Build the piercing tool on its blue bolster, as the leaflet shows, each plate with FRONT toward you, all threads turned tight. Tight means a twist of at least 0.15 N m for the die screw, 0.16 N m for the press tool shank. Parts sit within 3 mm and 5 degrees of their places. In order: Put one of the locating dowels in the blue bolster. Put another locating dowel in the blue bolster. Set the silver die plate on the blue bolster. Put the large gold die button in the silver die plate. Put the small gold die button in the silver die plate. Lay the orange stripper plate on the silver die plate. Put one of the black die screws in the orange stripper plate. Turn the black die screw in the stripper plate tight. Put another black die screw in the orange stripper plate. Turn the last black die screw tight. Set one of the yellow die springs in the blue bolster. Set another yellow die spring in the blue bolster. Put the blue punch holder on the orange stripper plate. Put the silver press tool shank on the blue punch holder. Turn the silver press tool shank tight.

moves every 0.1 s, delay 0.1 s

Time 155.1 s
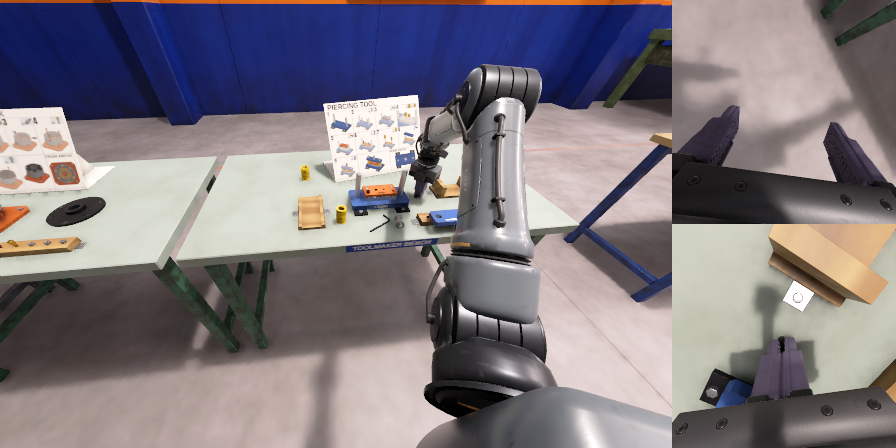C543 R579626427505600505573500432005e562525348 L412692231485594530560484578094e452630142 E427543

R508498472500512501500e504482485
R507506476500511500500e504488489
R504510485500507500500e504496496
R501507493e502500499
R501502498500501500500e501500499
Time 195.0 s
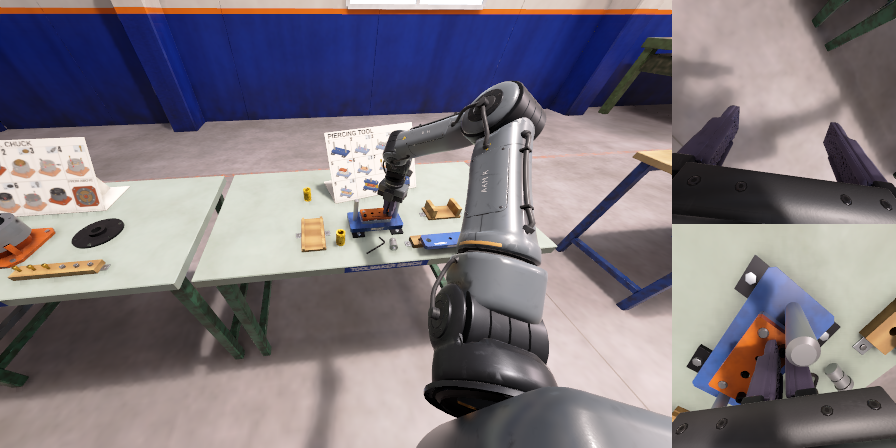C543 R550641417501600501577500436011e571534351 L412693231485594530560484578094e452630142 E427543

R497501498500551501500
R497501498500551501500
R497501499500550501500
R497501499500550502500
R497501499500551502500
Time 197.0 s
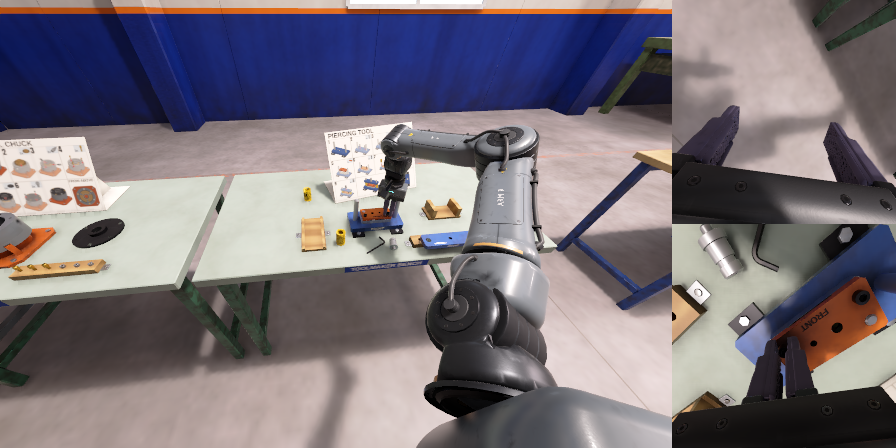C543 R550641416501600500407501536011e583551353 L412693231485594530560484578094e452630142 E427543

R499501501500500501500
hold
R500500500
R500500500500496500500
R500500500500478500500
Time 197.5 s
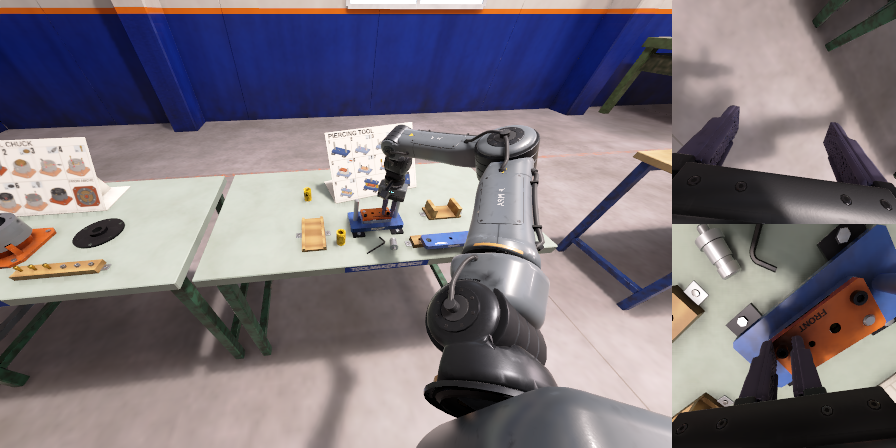C543 R550641416500600500407500536020e583551353 L412693231485594530560484578094e452630142 E427543

R499500500500458500500
R500500500500450500500
R500500500500449500500
R500499500500449500500
R500499500500449500500
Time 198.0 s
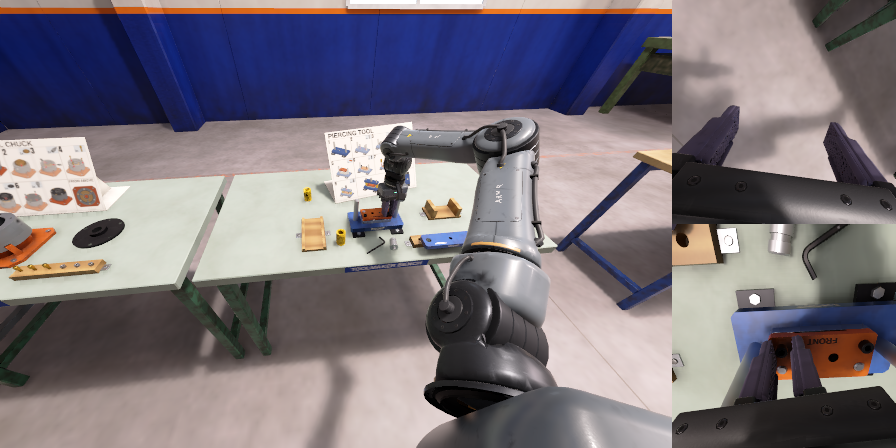C543 R549641416500600500406500465020e581547353 L412693231485594530560484578094e452630142 E427543

R500500500500450500500
R500500500501450500500
R500500500500449500500e490485497
R500500500500449500500
R500500500500449500500
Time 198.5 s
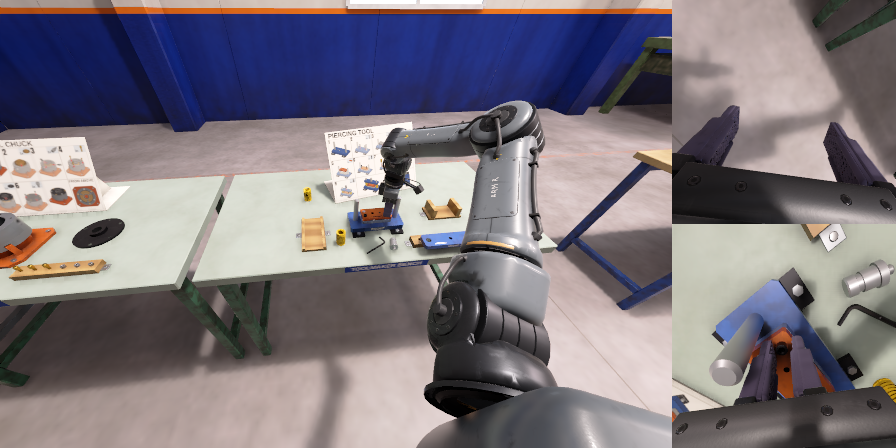C543 R549641416500600500477500403020e577540352 L412693231485594530560484578094e452630142 E427543

R500500500500449500500
R500500500500449500500
R500500500500449500500
R500500500500449500500
R500500500500450500500
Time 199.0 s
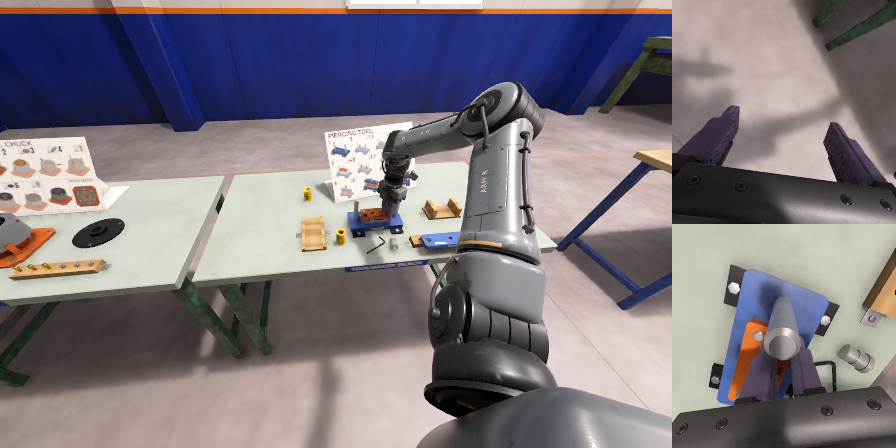C543 R549641416500600500568500427020e570533351 L412692231485594530560484578094e452630142 E427543

R500500500500450501500e483488497
R500500500500449501500
R500499500500449500500
R500499500500449500500
R500500500500449500500
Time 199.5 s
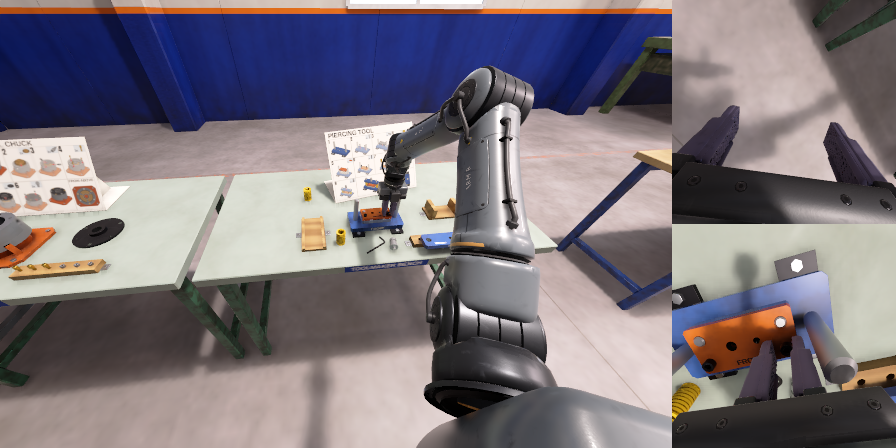C543 R549641416500600500597500526020e558526350 L412692231485594530560484578094e452630142 E427543

R500500501500449500500
R500500500500450501500
R500500500500450501500
R501500500500450500500
R500500500500449500500
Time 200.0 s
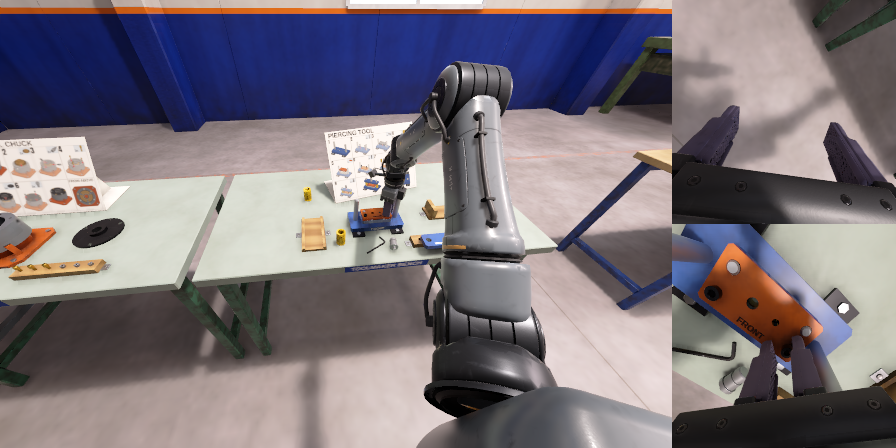C543 R550641416500600500532500595020e549525349 L412692231485594530560484578094e452630142 E427543

R500500500500449500500
R500500500500450500500
R500500500500449501500
R500500501500449501500
R501500501500450500500
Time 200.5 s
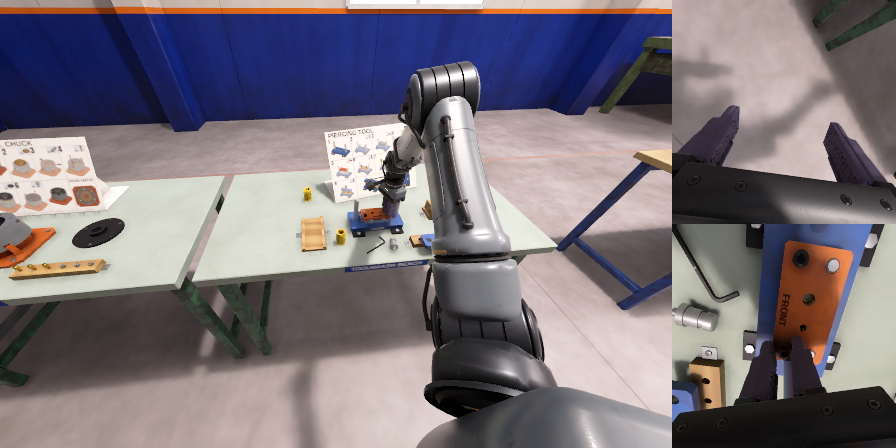C543 R549641416500600500447500585020e541525350 L412692231485594530560484578094e452630142 E427543

R501500500500453500500
R500500499500471500500
R500500500500490500500
hold
R500500500500501500480
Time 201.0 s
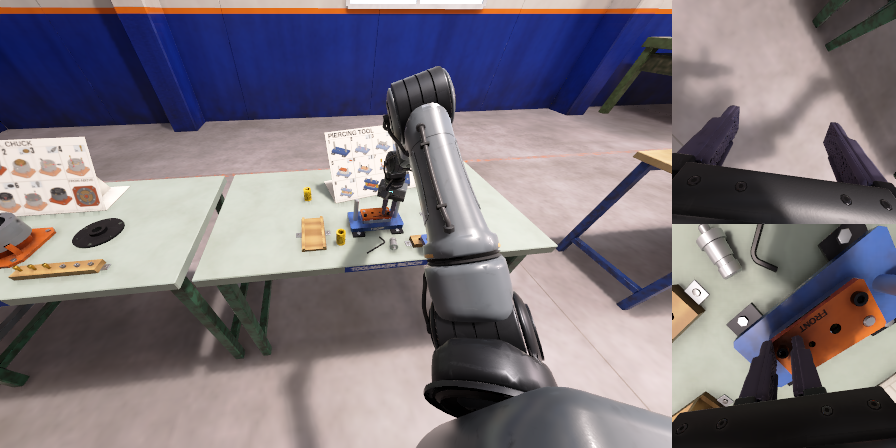C543 R550641416500600500406500535020e534528350 L412692231485594530560484578094e452630142 E427543

R500500500
hold
hold
hold
hold
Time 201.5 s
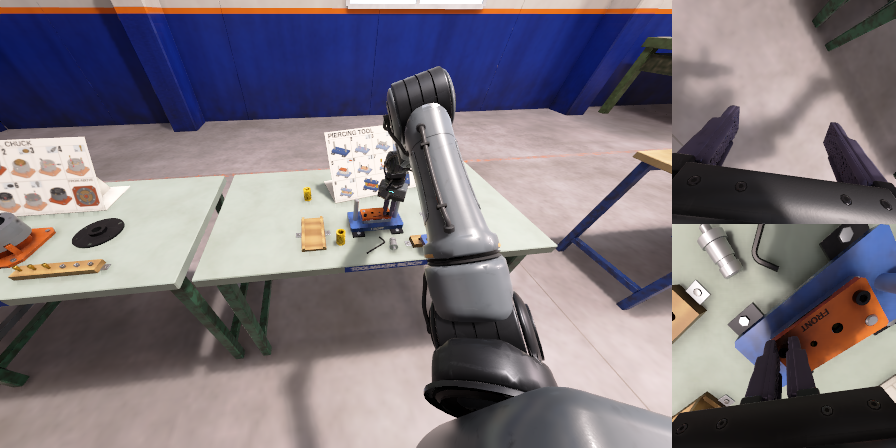C543 R550641416500600500407500536011e534528350 L412692231485594530560484578094e452630142 E427543

R499500500500503500500
R499500500500521500500
R499501501500541500500
R499501500500550501500
R499501500501551501500
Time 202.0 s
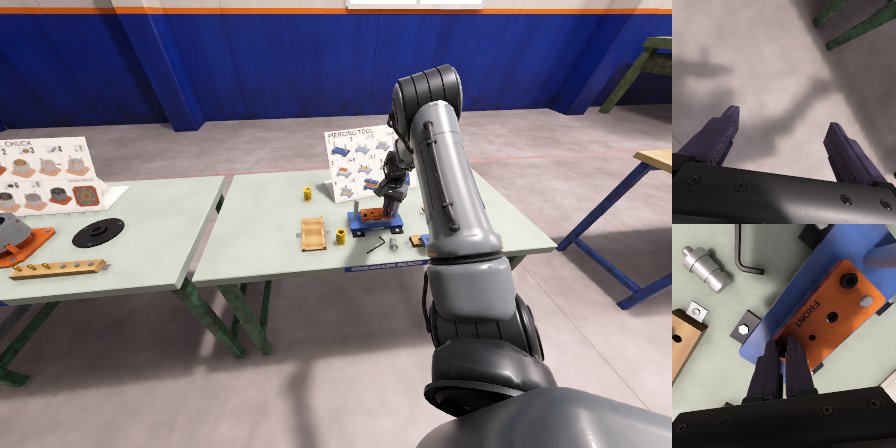C543 R550641416501600500429501570011e540526350 L412692231485594530560484578094e452630142 E427543

R499501500500551500500
R499501500500551500500
R499501500500551500500
R500501499500551501500
R500501499500551501500
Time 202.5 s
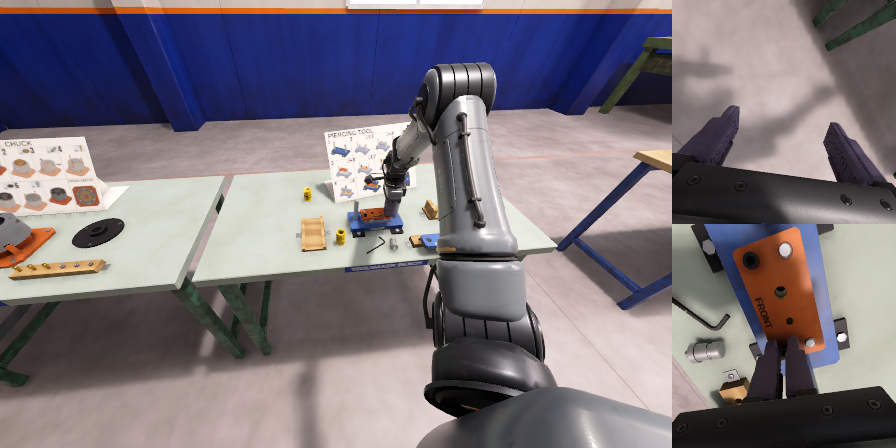C543 R550641416501600500509500600011e548525349 L412692231485594530560484578094e452630142 E427543

R500501499500551500500
R499501499500551500500
R499501498500551500500
R499501498500550500500
R499501498499550501500
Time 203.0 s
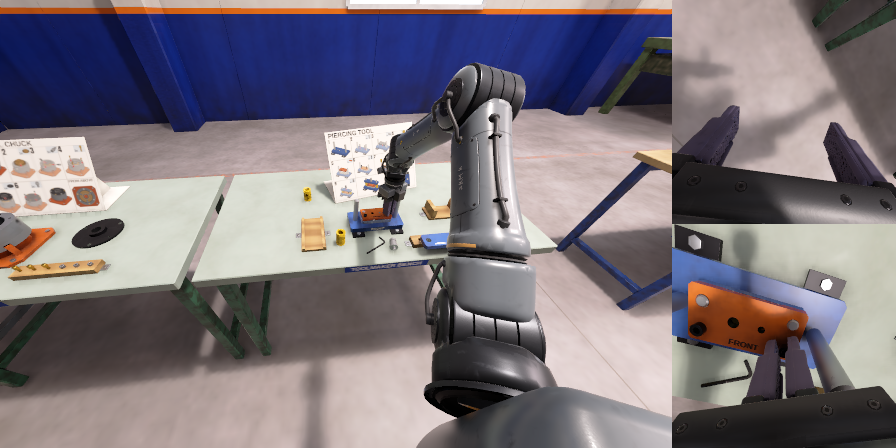C543 R550641417501600501592499539011e560527350 L412692231485594530560484578094e452630142 E427543

R499501498499550501500e515506501
R498501498500551501500
R498501498500551500500
R498501498499550501500
R498501498499550501500
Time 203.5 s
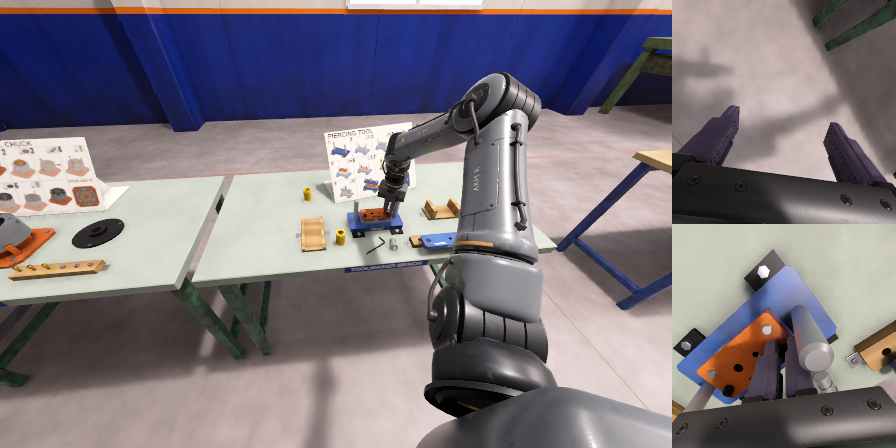C543 R550641417501600501584500446011e568532351 L412693231485594530560484578094e452630142 E427543

R497501498500551501500
R497501498500551501500
R497501498499551501500
R497501499499550501500
R497501499500550501500
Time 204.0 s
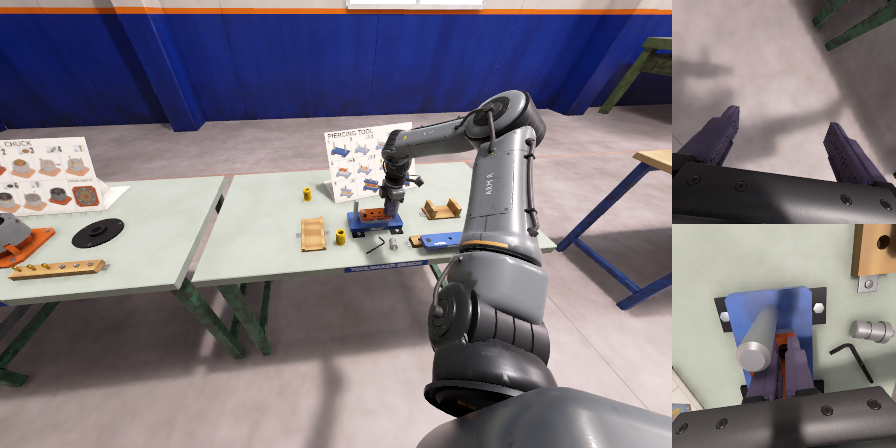C543 R550641416501600500512500401011e574537352 L412693231485594530560484578094e452630142 E427543

R497501499500551501500
R497501500500551501500
R497501500500550501500
R497501500501550501500
R497501500501551501500
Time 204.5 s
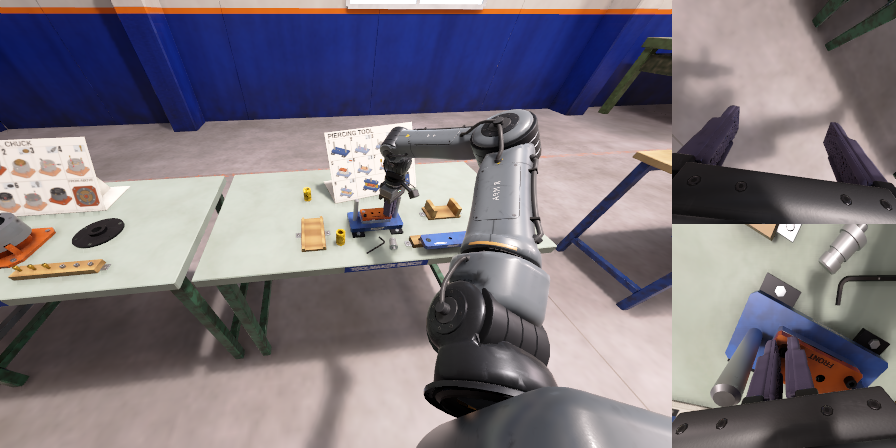C543 R550641416501600500424501434011e580545353 L412693231485594530560484578094e452630142 E427543

R497501500500547501500
R498501500500529501500
hold
hold
R498501501500500501500
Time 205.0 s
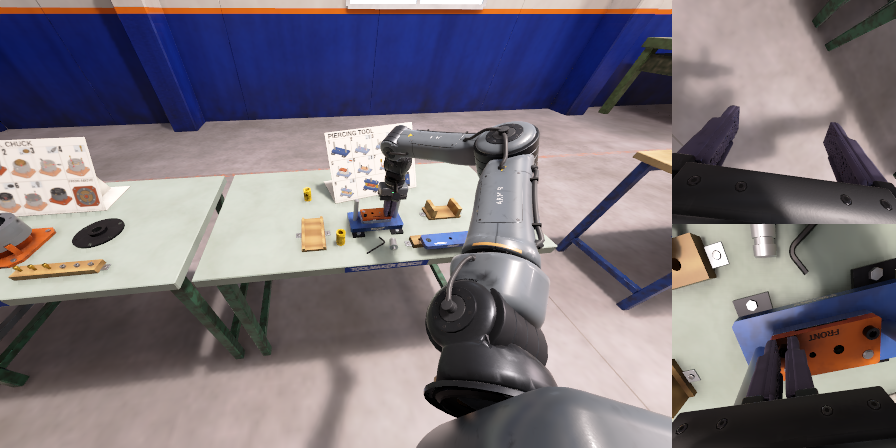C543 R550641416501600500400501494011e582549353 L412693231485594530560484578094e452630142 E427543

hold
hold
R498501501500499501510
R498501501500499501509
hold
hold
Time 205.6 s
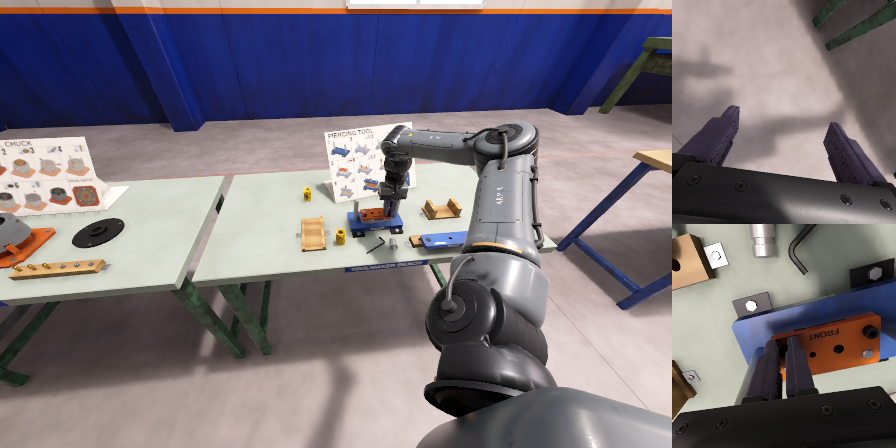C543 R550641416500600499400500494021e582549354 L412693231485594530560484578094e452630142 E427543

R500500500501497500500
R501500500501481500500e498492498
R501499500500463500500
R500499500500456500500
R499499500500455500500
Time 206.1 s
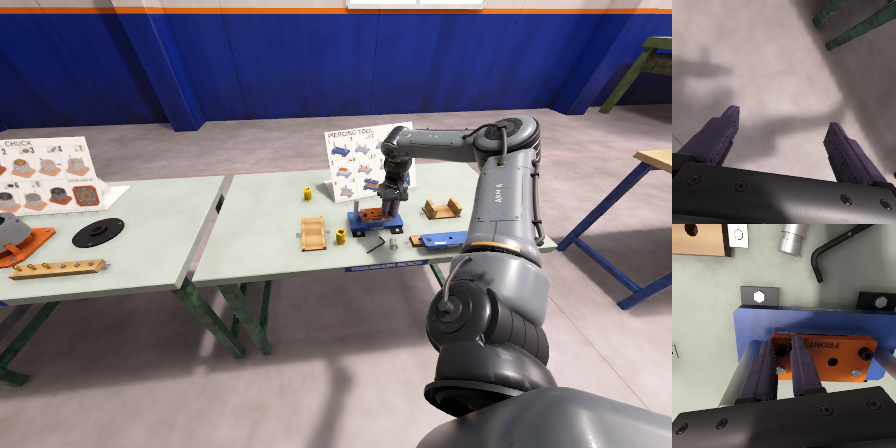C543 R550641416500600500410500457020e581546353 L412692231485594530560484578094e452630142 E427543

R500500500500455500500
R501499500500458500500
R500499500500474500500
R500500500500491500500
hold
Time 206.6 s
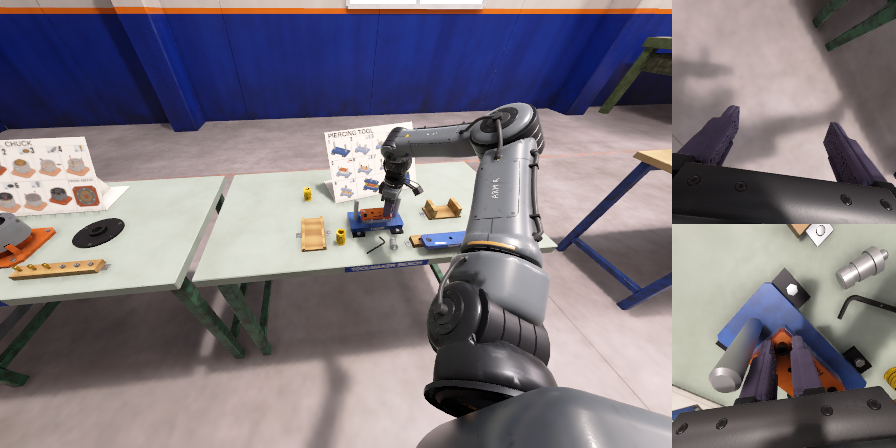C543 R550641416500600500456500410020e578541352 L412692231485594530560484578094e452630142 E427543

R500500500500500500480
hold
hold
hold
hold
hold
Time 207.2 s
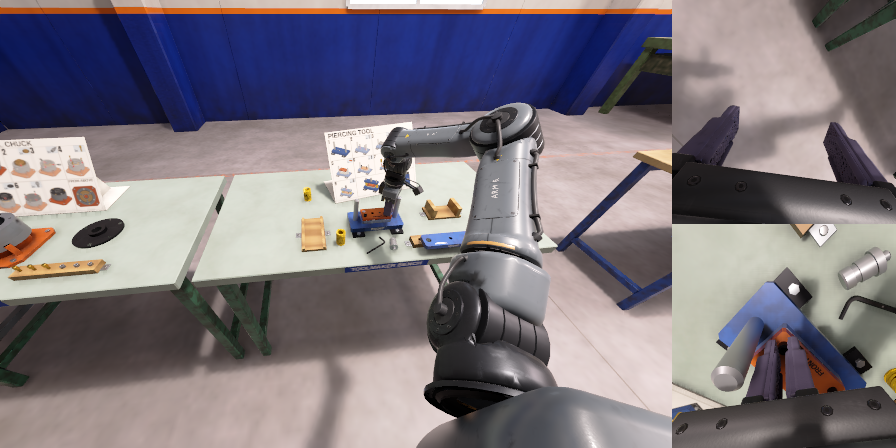C543 R550641416500600500456500410011e578541352 L412692231485594530560484578094e452630142 E427543

R499500499500504500500
R500500499500521500500
R499500499500539500500
R499500498500548500500
R499500498499546501500
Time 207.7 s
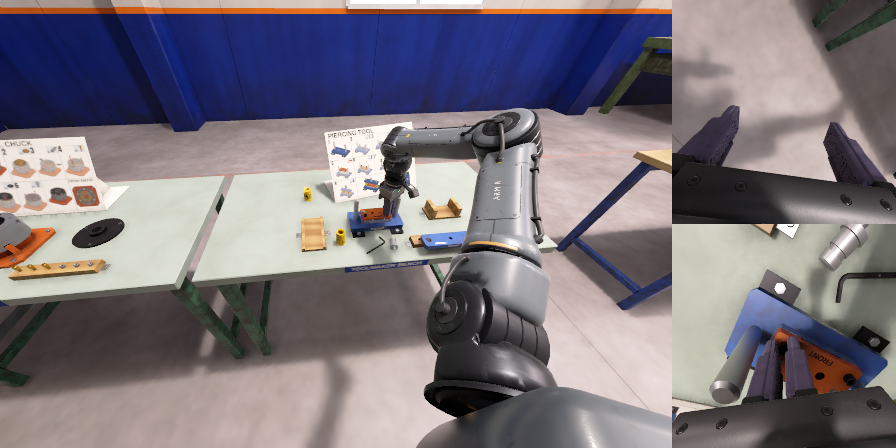C543 R550641417501600501419501441011e580545353 L412692231485594530560484578094e452630142 E427543

R499500498499529501500
R499500499500511500500
R498500499500503500500
hold
R498500499499501501510
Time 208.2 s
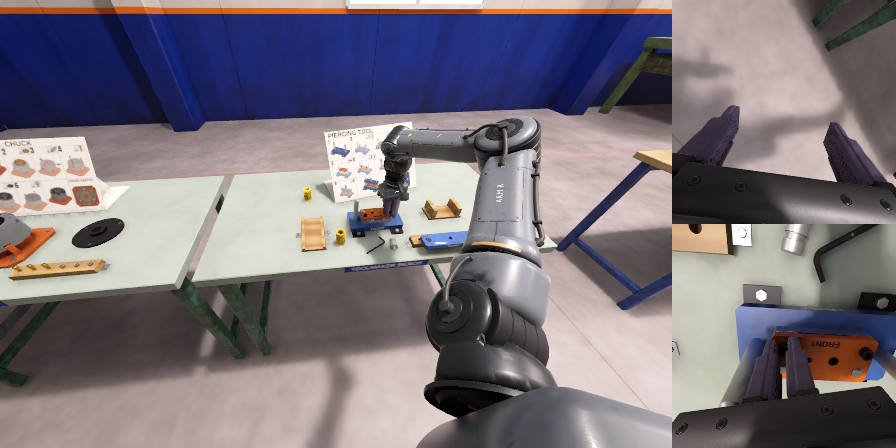C543 R550641416500600500407501464012e581547353 L412692231485594530560484578094e452630142 E427543

hold
hold
hold
R500498500500500500500
R500487500501498500500
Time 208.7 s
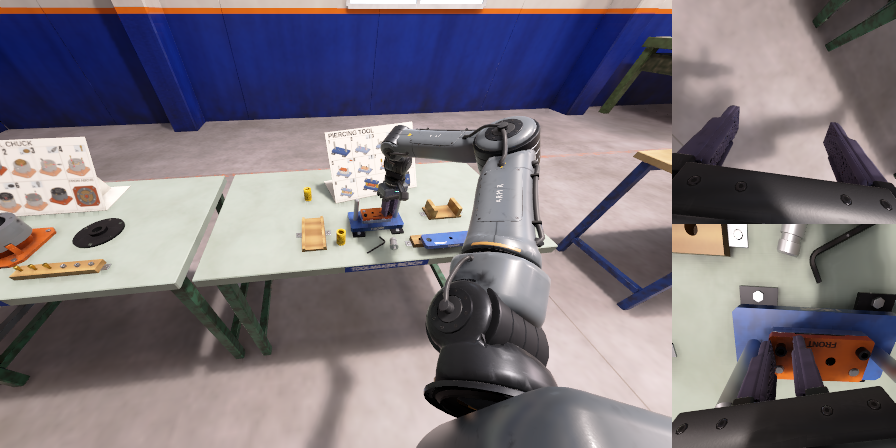C543 R550641416500600500407500464022e581547353 L412692231485594530560484578094e452630142 E427543

R498478499501495500500
R495482497501489499500
R492492495502484499500
R491499494502482500500
R491500494502481500500
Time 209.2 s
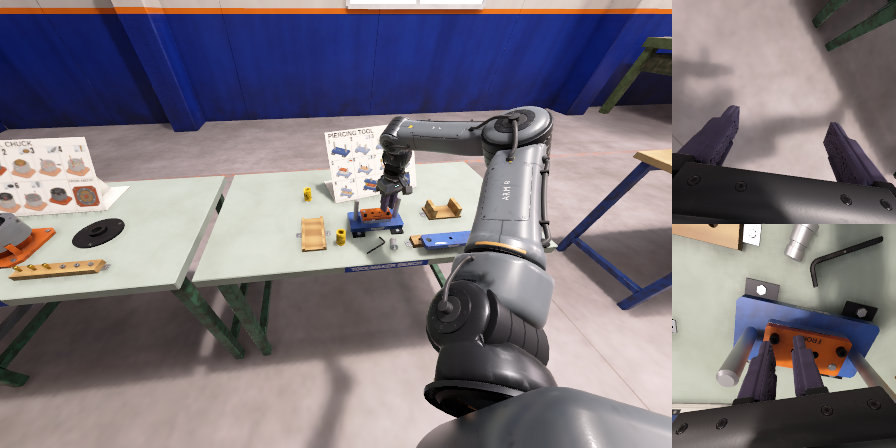C543 R547633414500600503415502447022e582542351 L412692231485594530560484578094e452630142 E427543

R492500495502482500500
R491501495502482500500
R491501495502482499500e498492497
R491500495502482499500
R491500494502482500500
